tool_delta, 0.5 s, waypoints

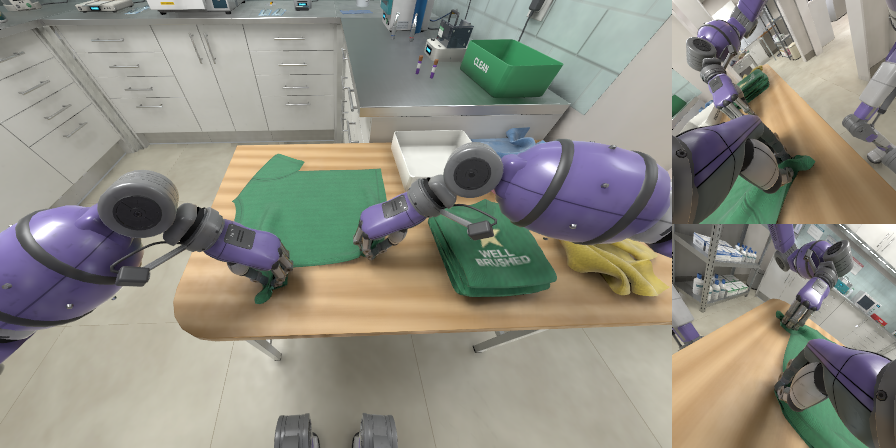R 79 390 236, -3 100 0, -100 -3 -4, 0, tips 16 50 120, 22 55 126, 4 57 126, -12 50 122. L -126 391 178, 1 100 0, -100 1 -3, 3, tips 16 -41 122, 21 -59 124, 4 -60 124, -12 -57 122. Base. Head 0 52. Camera 1205, 0 78 62, 100 0 0

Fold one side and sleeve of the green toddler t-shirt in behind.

R498498492501501500500t501504499i499492497m501494498r500500500 L499502491499500499497t500493498i500505499m500503499r500501500 B500500500
